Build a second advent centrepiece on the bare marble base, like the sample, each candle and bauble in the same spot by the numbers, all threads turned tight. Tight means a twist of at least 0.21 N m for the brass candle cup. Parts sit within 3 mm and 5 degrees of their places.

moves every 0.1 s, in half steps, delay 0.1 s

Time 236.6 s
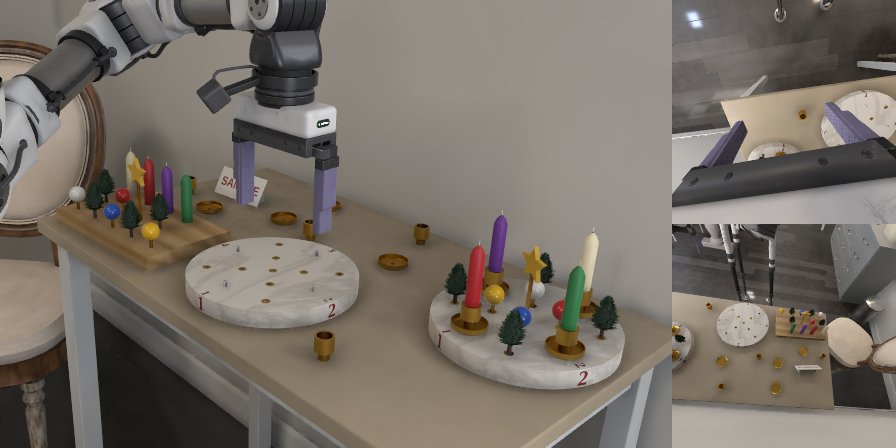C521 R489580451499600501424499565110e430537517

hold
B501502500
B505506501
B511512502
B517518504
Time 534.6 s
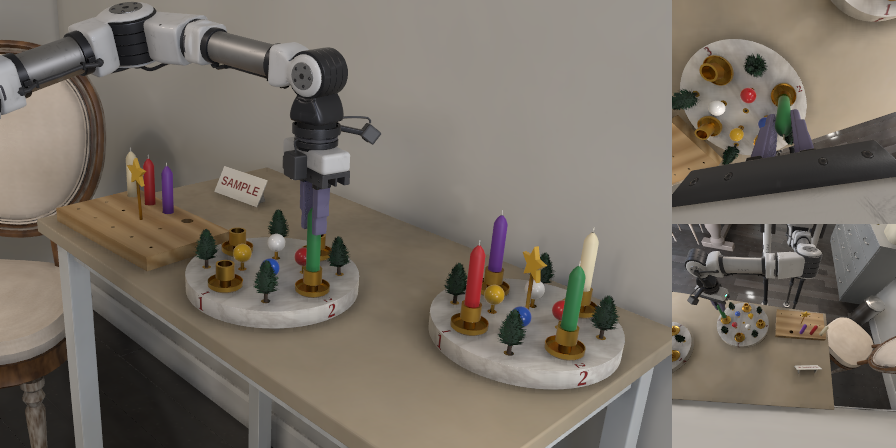C521 R497611518500600500556500417020e420550565

R500512500
hold
hold
hold
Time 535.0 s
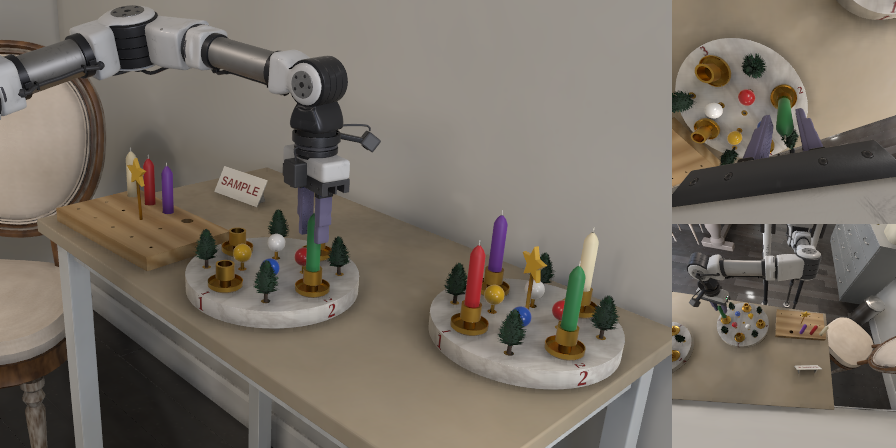C521 R497614518500600500556500417034e420551566

hold
hold
R500478500
R500458500
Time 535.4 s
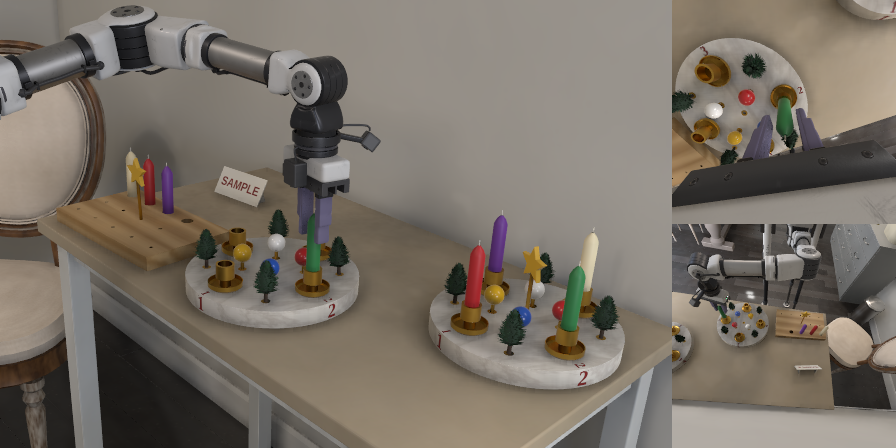C521 R497614518500600500556500417034e420551566

R500444500
R499444502
R494440508
R482442519
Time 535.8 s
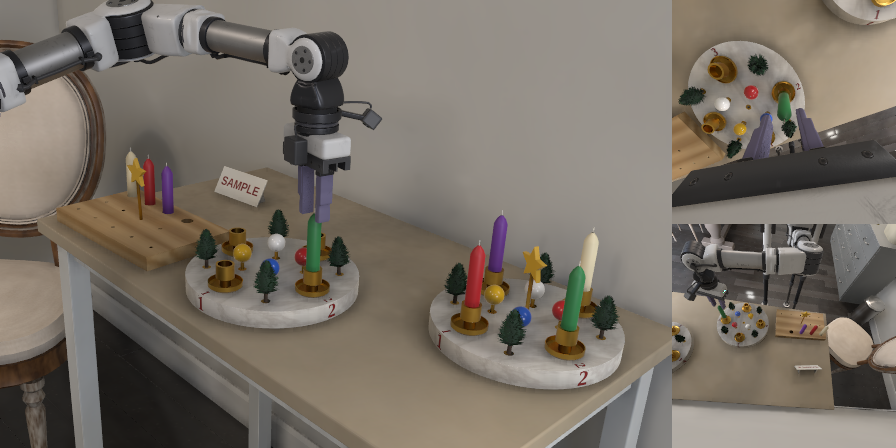C521 R497604518500600500556500417034e419546565

R456462544
R433488569502498501500
R420502584e411504561
R419504586500498500500
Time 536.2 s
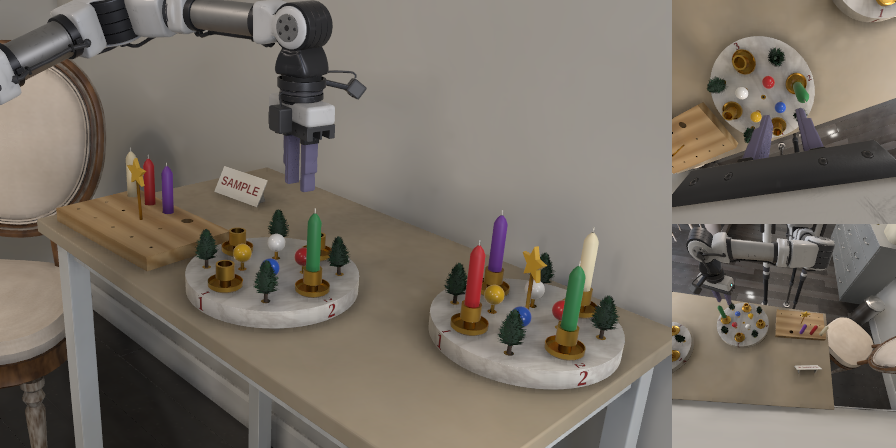C521 R488596526500600500557500418034e410542570

R419506586
R418506588500498500500
R418506588
R419506586500496503500
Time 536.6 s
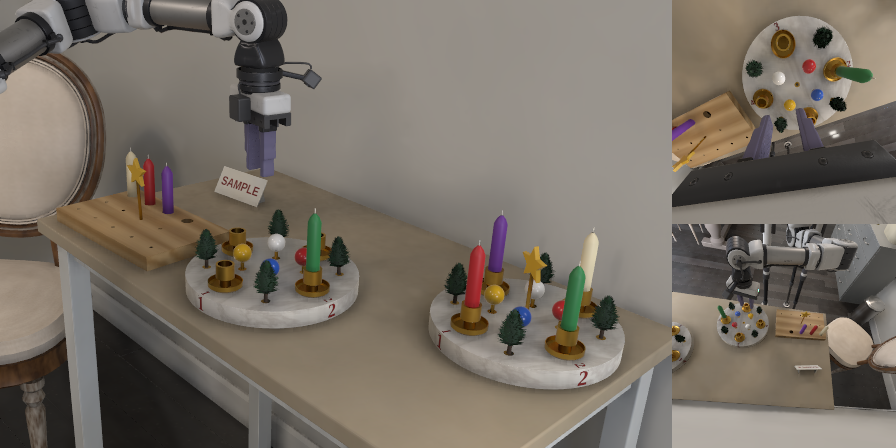C521 R472597544501600500558500418034e389543581

R419506586
R419504586
R418504588500498500500
R417504585
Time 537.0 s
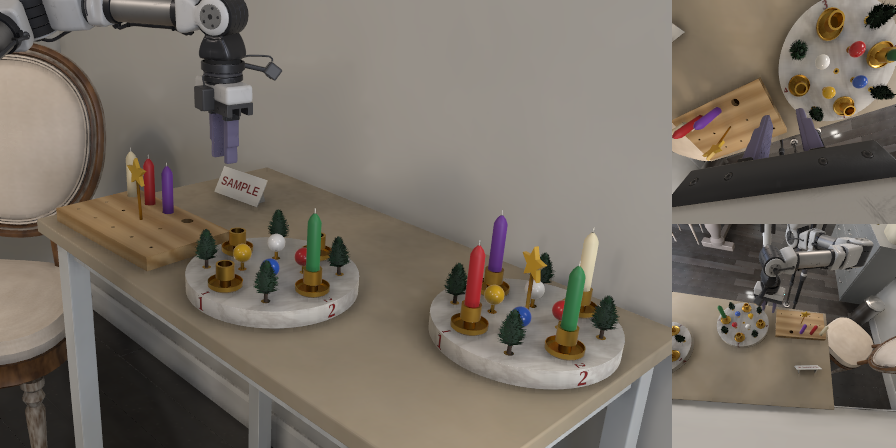C521 R455598561500600500559500419034e368544586

R417506585502496501500e406520501
R419506586
R419506586
R418504588500498500500
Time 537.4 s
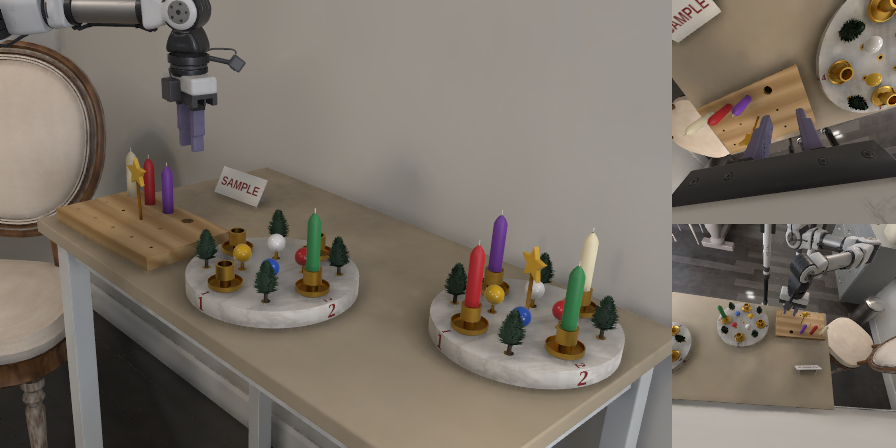C521 R438599579500600500561500421034e348548587

R418504588
R418504588500498500500
R419506586502498501500
R419506586502498501500
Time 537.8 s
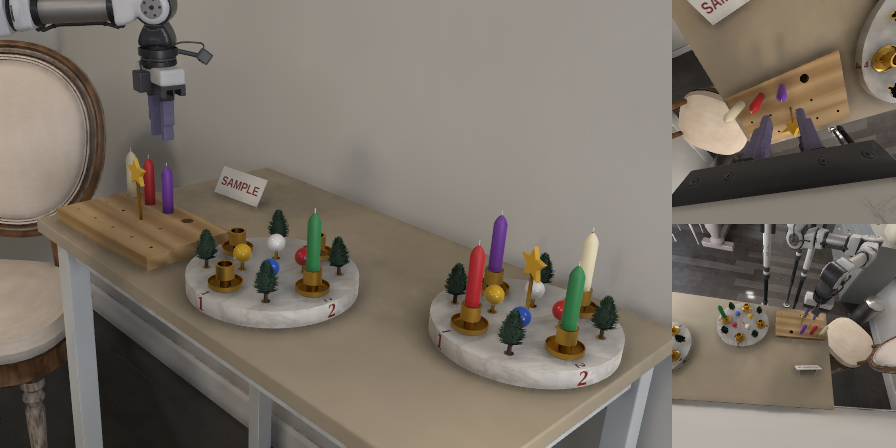C521 R421600597501600500562499421034e332551583

R421510583502498501500
R426516577
R451532550502498501500
R477542525
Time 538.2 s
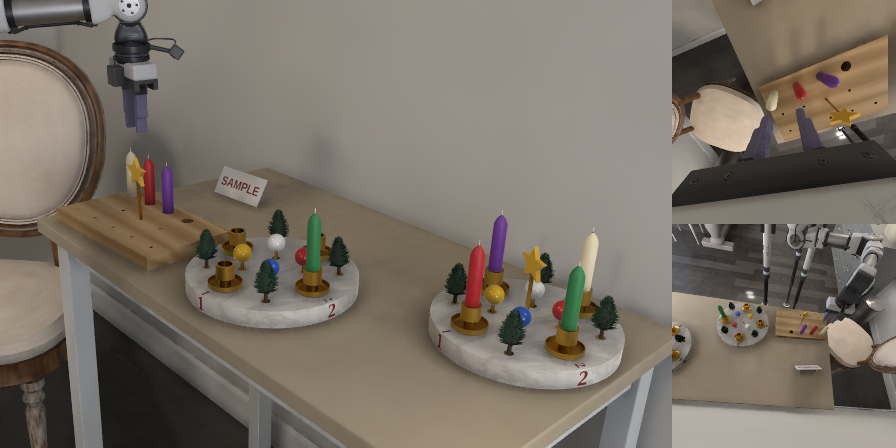C521 R405602614500600500563500422034e322554580

R495532506
R500514500500500500500
hold
R500500500
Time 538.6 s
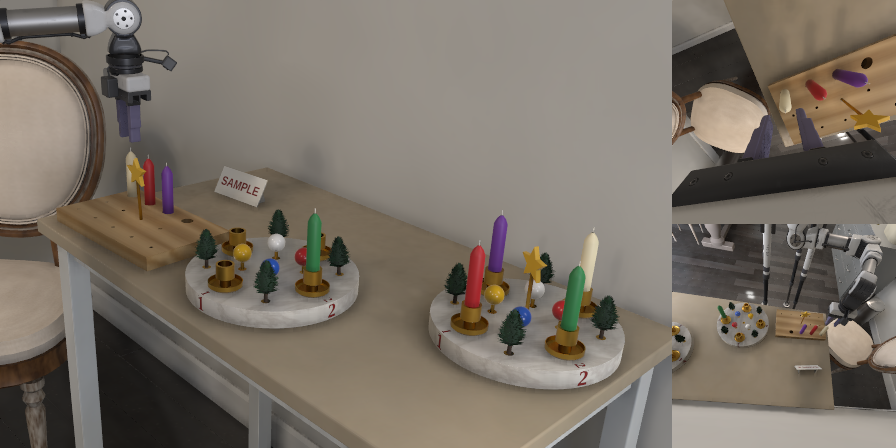C521 R402608617500600500563500422034e320557579

R500502500
R500520500
R500540497
R500554497
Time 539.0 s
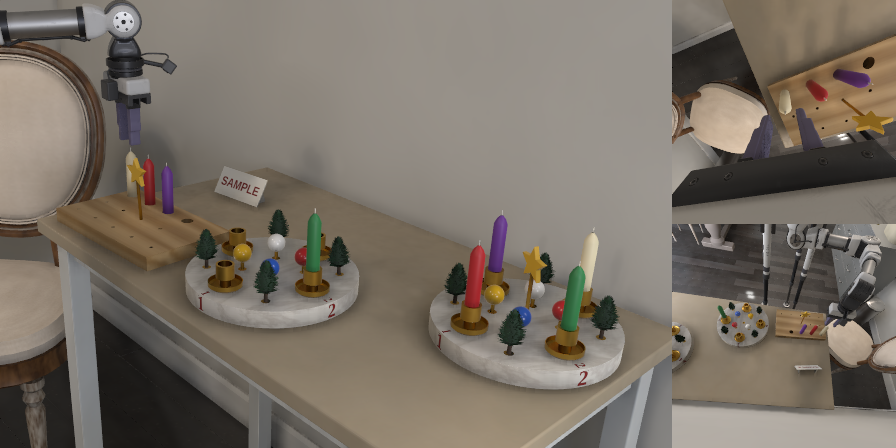C521 R402611617500600500563500423034e320558580

R500556497
R500552500e496534502
R500544500
R500526500
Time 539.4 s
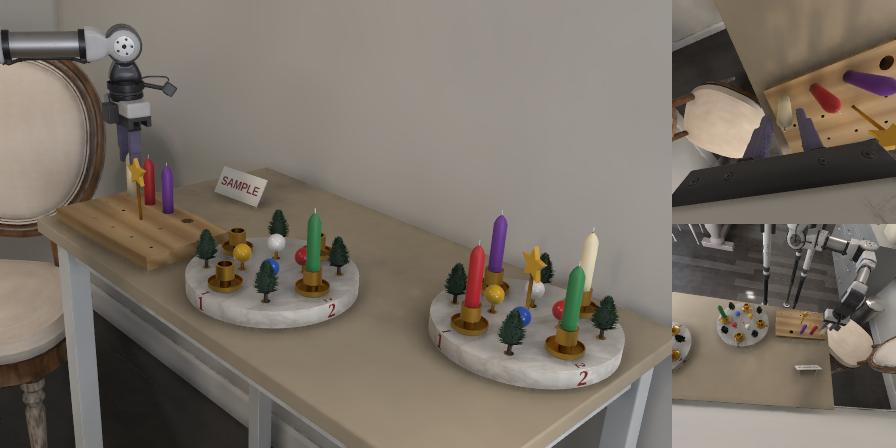C521 R402621616500600500563500423034e319563580

R500510500
hold
R500500500500500500466
hold
hold
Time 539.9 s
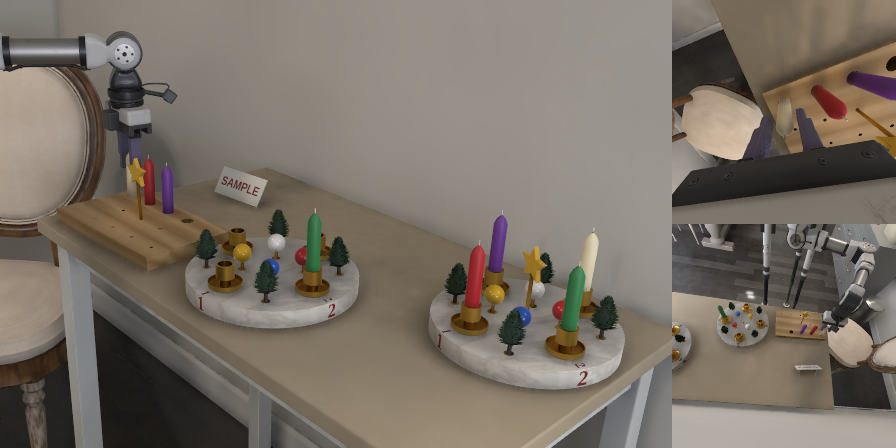C521 R402624616500600500563500423034e319566580

hold
hold
hold
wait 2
R500480500
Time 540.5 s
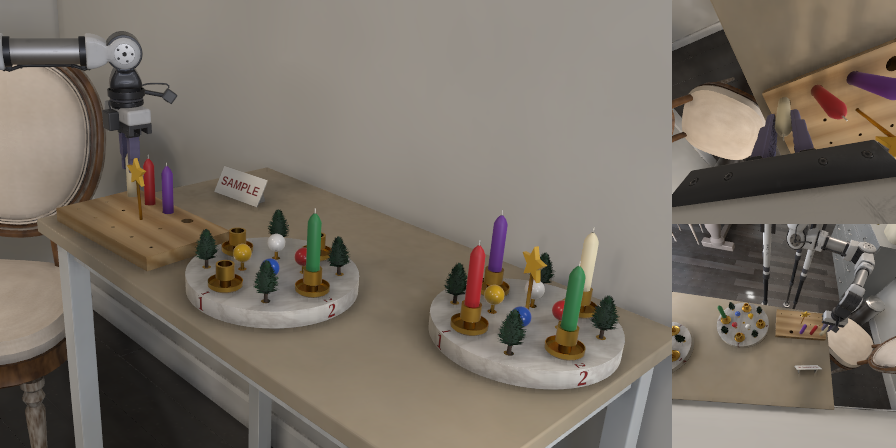C521 R402624616500600500563500422020e319566580

R500458500
R500434500500502500500
R501420498500506500500
R505404497500508500500
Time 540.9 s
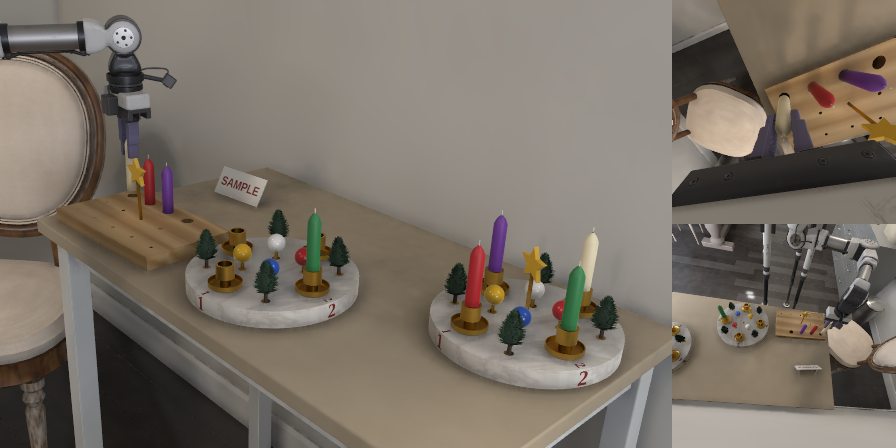C521 R402614616500600500563500422020e319562580

R512396492500510500500
R533402478500510500500
R557422462500512500500
R580454447499512502500
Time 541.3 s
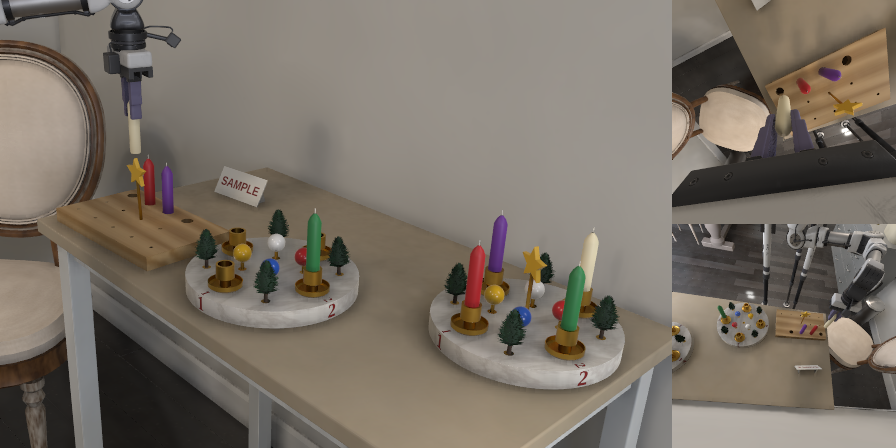C521 R407594613500600500557500418020e322552580

R591482437499512502500
R596500434500512500500
R596504434501514498500
R596506434498514499500
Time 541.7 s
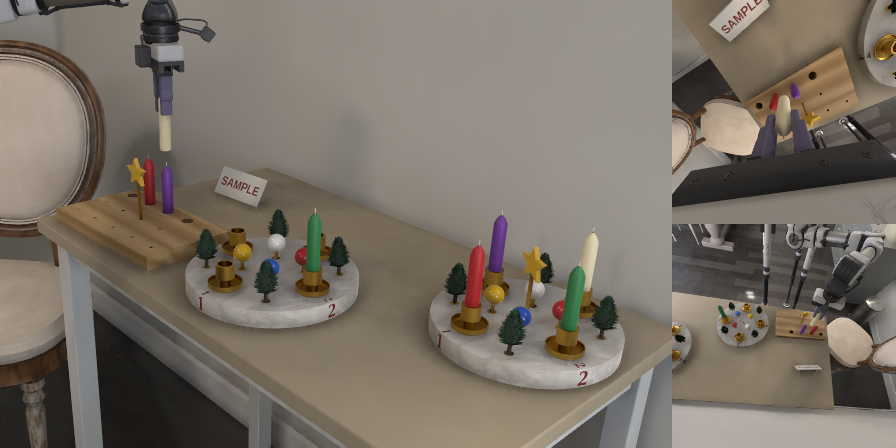C521 R425590601500600500549501413020e336547583

R596506434498514499500
R597506435500514500500e591502513
R597506435500514500500
R596506434500514500500
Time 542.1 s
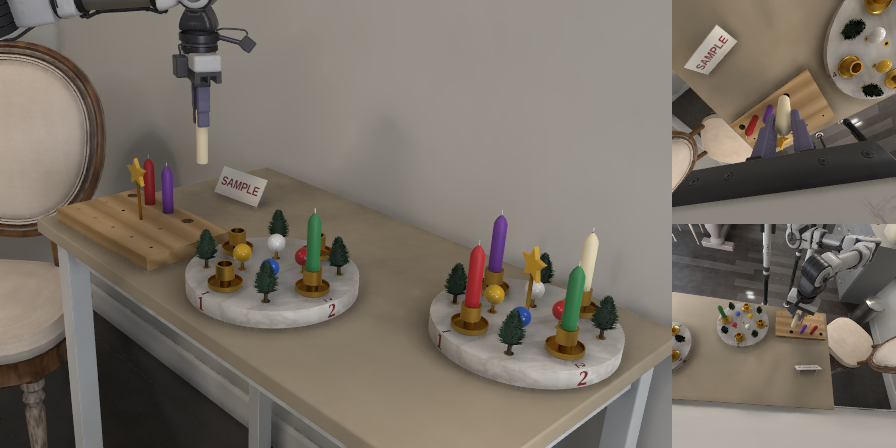C521 R445592587499600500540500408020e353546587

R595506435500514497500
R595506435500514497500
R596506437500514500500
R597506435500512500500
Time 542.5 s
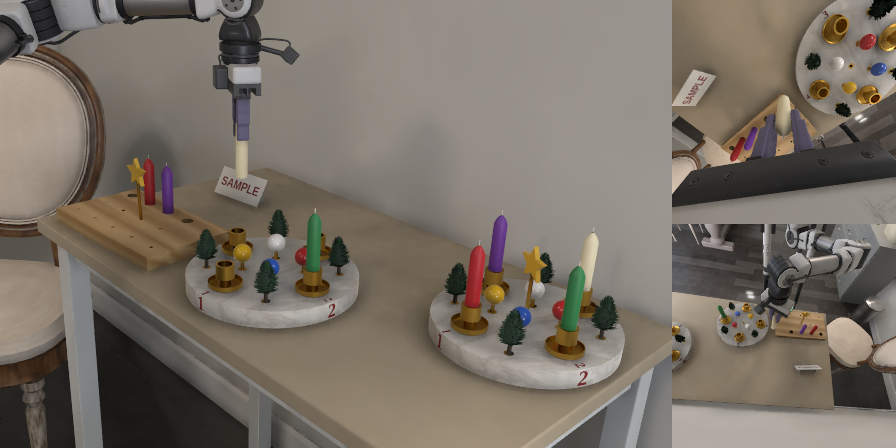C521 R462593576500600500532500405020e373546586

R596504434501512498500
R595504435501512498500
R595508435501510498500
R588524440498510499500
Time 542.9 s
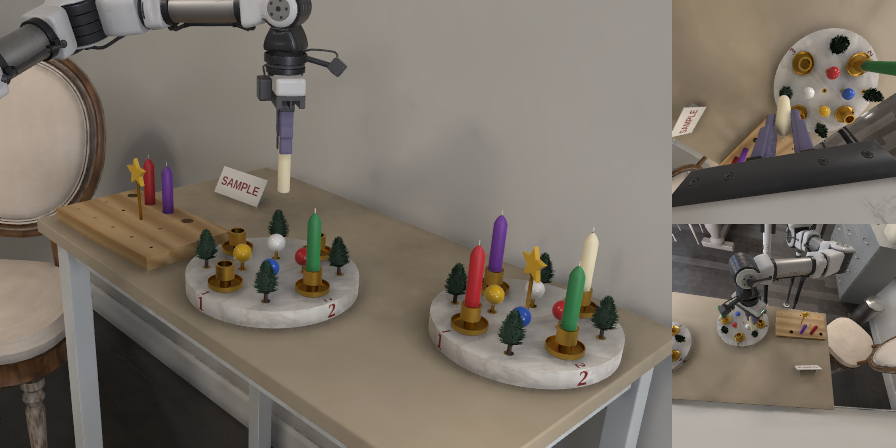C521 R484594561499600500523500403020e394546580

R576538449498510499500
R547548468
R521550487501504498500
R504534498
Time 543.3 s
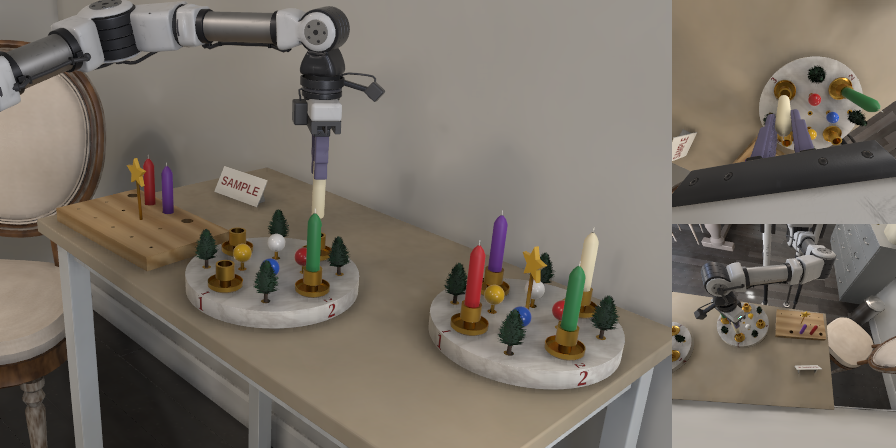C521 R497602552499600500518500402020e410549573

R500514500
hold
hold
R498510499
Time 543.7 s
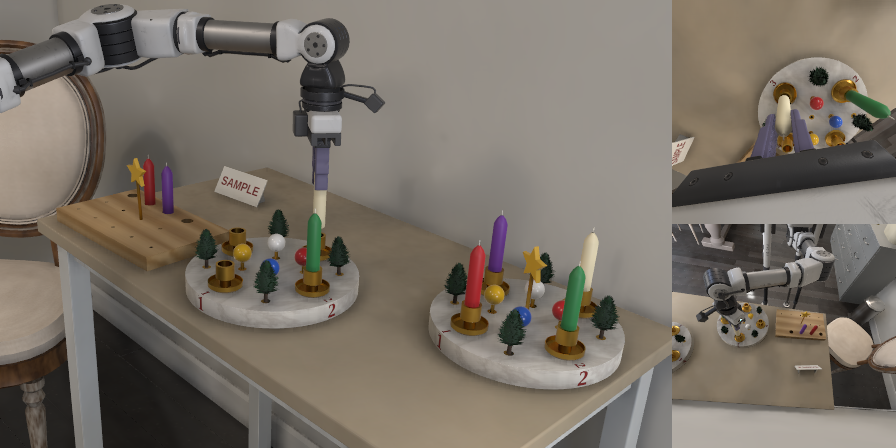C521 R497605551500600500517500401020e410551574

R497520497
R497524497
R497520500
hold
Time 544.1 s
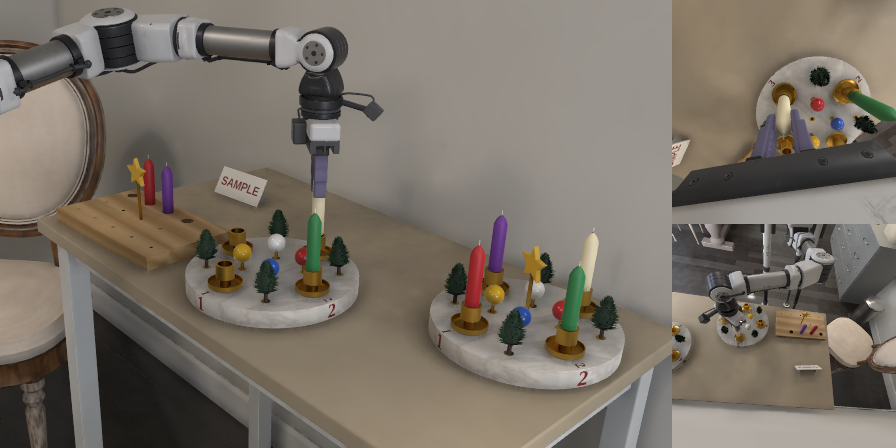C521 R497609551500600500517500401020e410553574

R500504500
R500500500
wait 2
R500506500
R500514500
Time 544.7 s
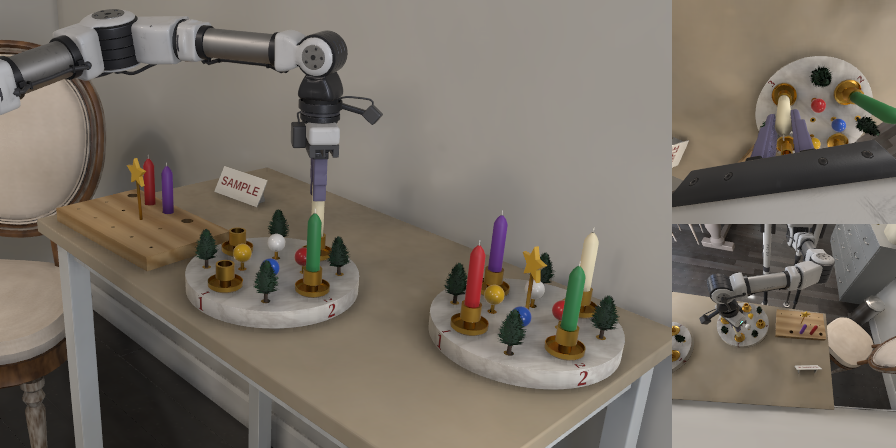C521 R497610551500600500517500401020e409554574

R500520500
R500518500500500500514
R500510500
hold
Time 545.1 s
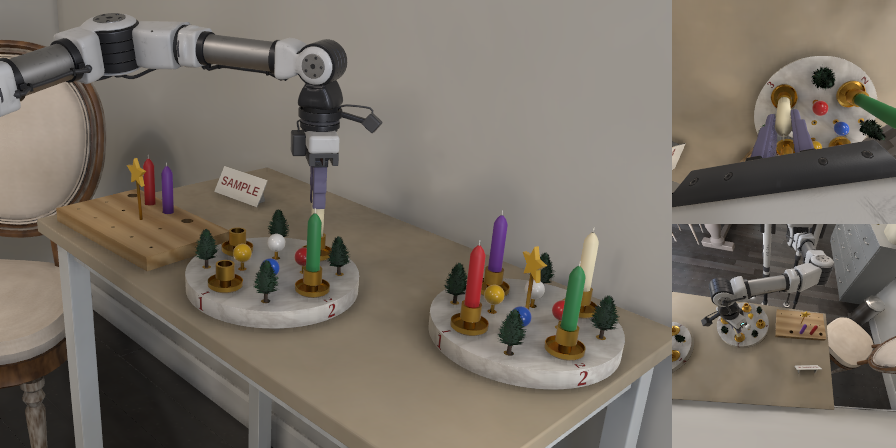C521 R497614551500600500517500401020e410555575

R500500500
hold
hold
R500480500
R500458500
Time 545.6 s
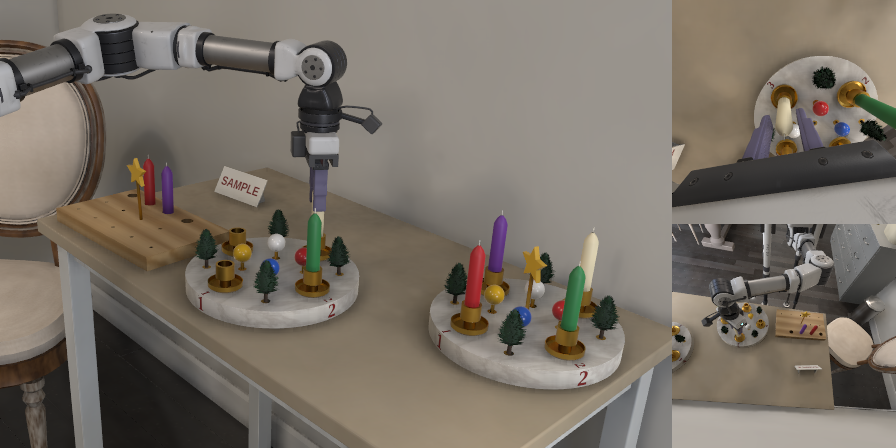C521 R497614551500600500517500401034e409555575

R500442500
R497442500
R491440505
R479444513
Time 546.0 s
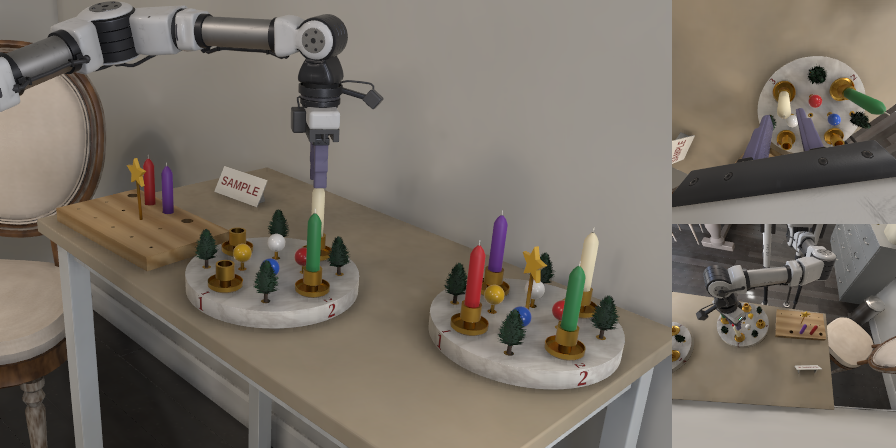C521 R496602551500600500517500401034e409550574

R451464535e451486525
R420490553e420502543
R403506565
R400508565
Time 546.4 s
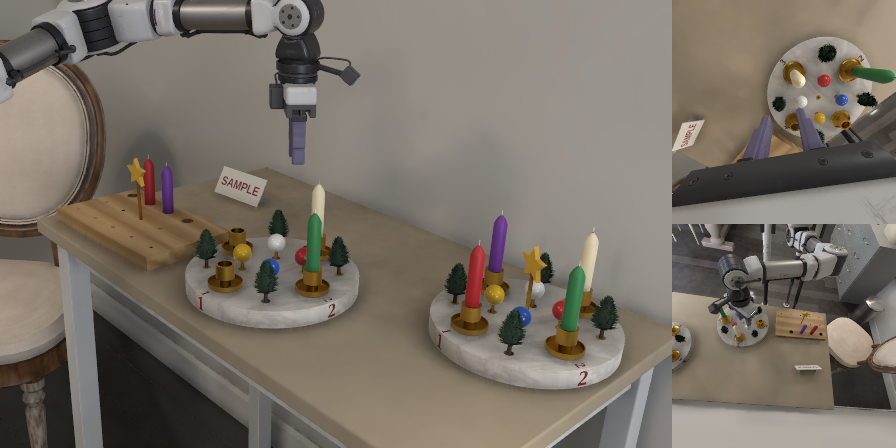C521 R485596559500600500517500401034e400547578

R400506565
R400508565
R400508565
R401508566
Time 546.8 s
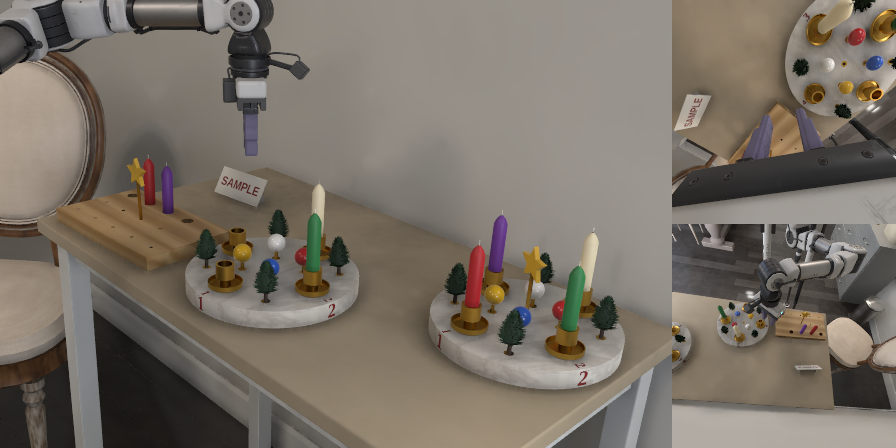C521 R464598572501600500517500401034e378548586

R401506566
R400508565
R401508564
R401508564
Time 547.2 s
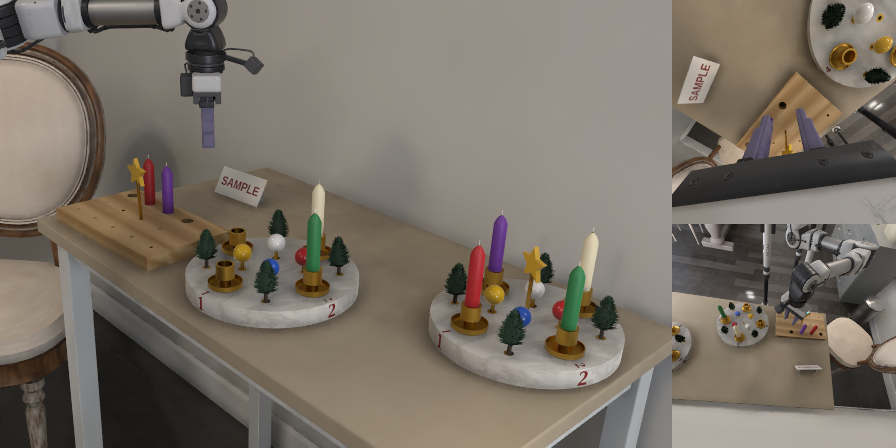C521 R444599586501600500517500401034e356550588

R401506566
R401506566
R404512563
R412520557e430526481
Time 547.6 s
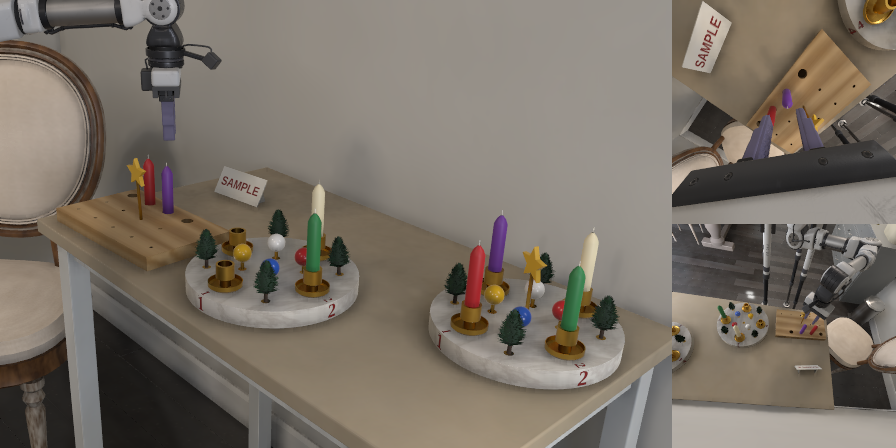C521 R423601599501600500517500401034e337553585

R440534539502500501500
R472544518
R493534505
hold
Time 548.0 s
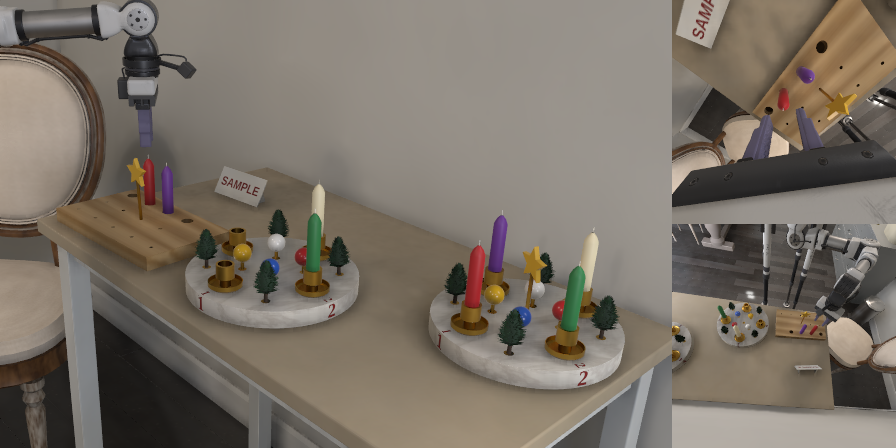C521 R413607606500600500517500401034e326558582

hold
hold
R502520501
R502540501
R502554501
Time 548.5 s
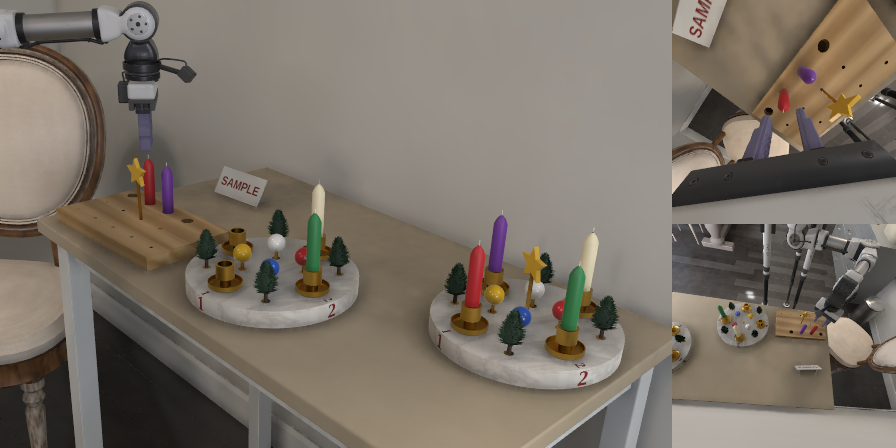C521 R413608606500600500517500401034e326559583

R500554500
R500550500
R499542502
R500526500
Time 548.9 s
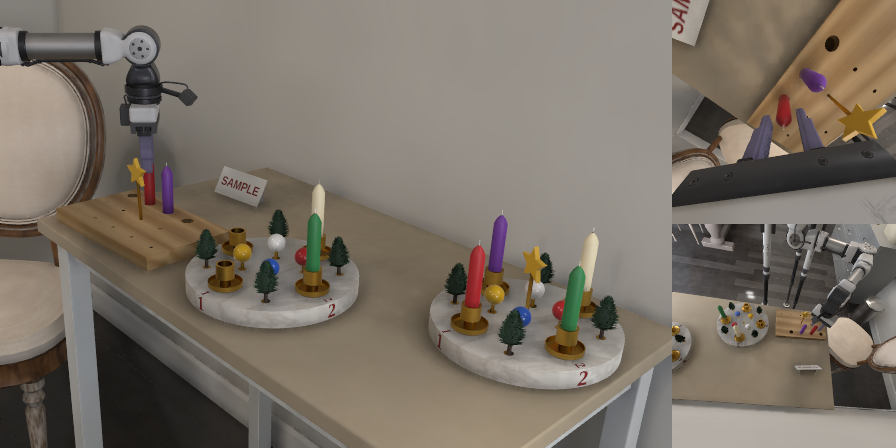C521 R413620606500600500517500401034e326564583

R500510500
hold
R500500500500500500466
hold
hold
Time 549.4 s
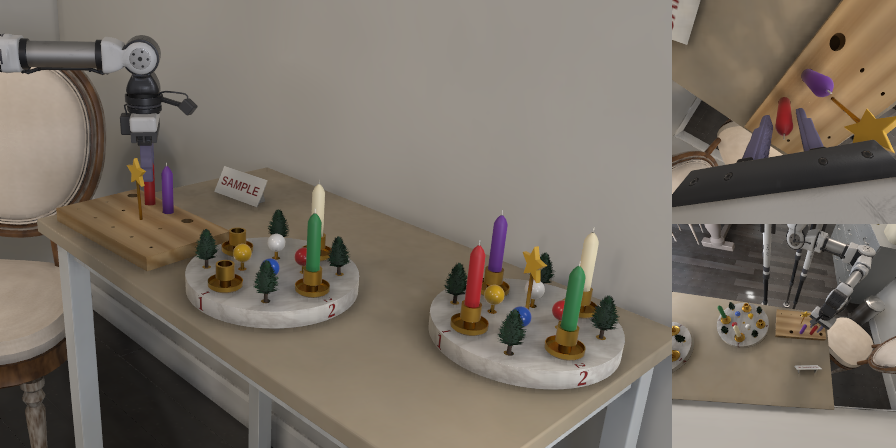C521 R413624606500600500517500401034e326566583

hold
hold
hold
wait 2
R500480500
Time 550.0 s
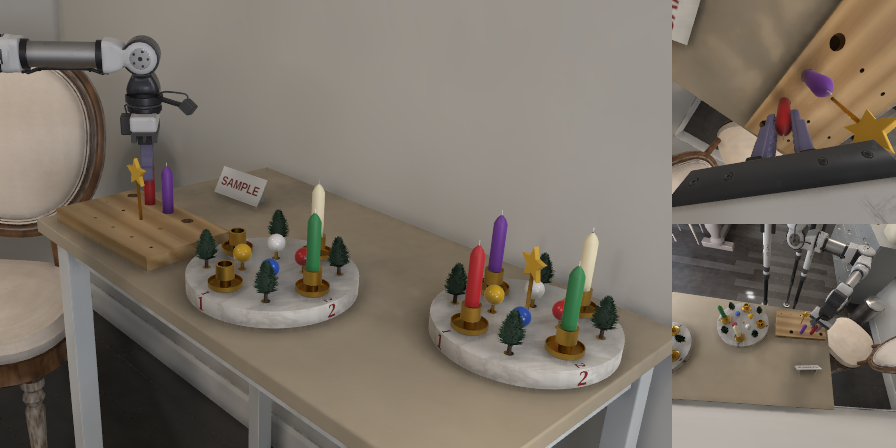C521 R413624606500600500517500401020e326566583

R500458500
R500438500500502500500
R500426500500504500500
R503408497500504500500
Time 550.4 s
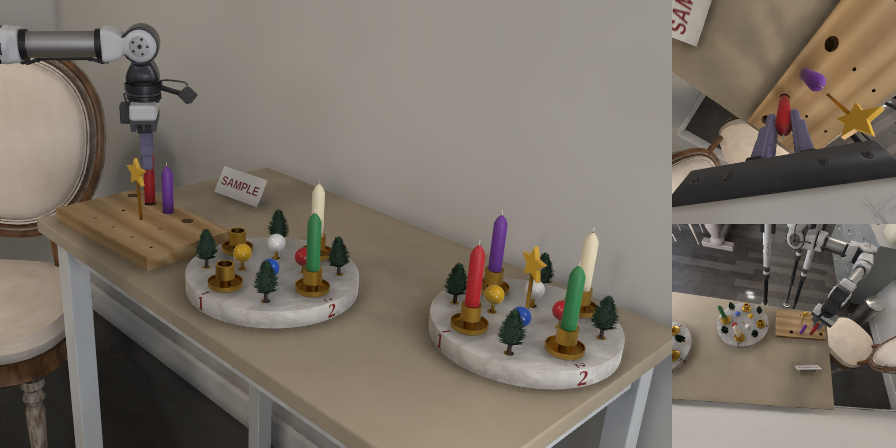C521 R413617606500600500516500401020e326562583

R506398489500504500500
R520402467500506500500
R531420443499506502500
R545452420499506502500
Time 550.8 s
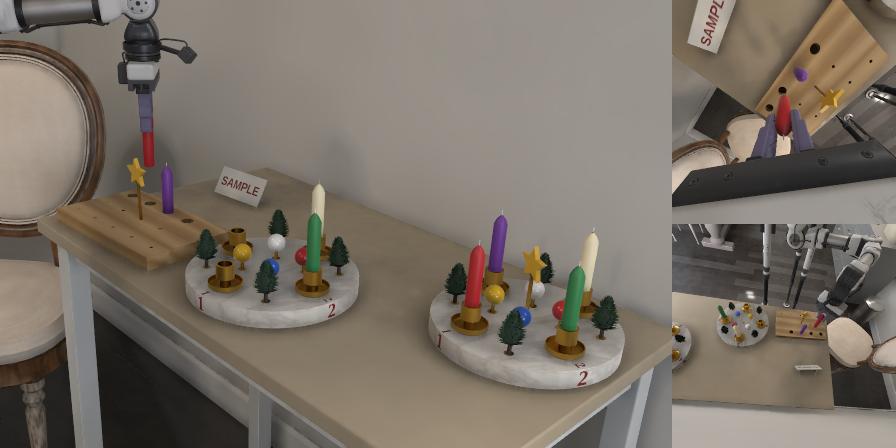C521 R415597604500600500513500401020e328552582

R552482408500508500500
R554502402498508499500
R556508401498508499500e551496514
R556510401497508500500e558496514
